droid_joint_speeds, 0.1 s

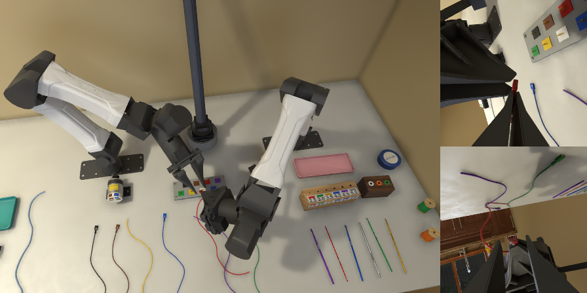R joints 72 -26 147 6 125 29, 230 -37 103, 75 45 -48, -47 88 9, 26. L joints 36 25 96 54 30 -6, 254 -21 106, -47 -73 -50, 46 28 -84, 3. Camera 601 -43 840, -55 9 -83, 16 99 1

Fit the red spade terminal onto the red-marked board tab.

[0.11, -0.21, -0.01, 0.39, 0.03, 0.12, 0.65, 0.00, 0.00, 0.00, 0.00, 0.00, 0.00, 1.00]
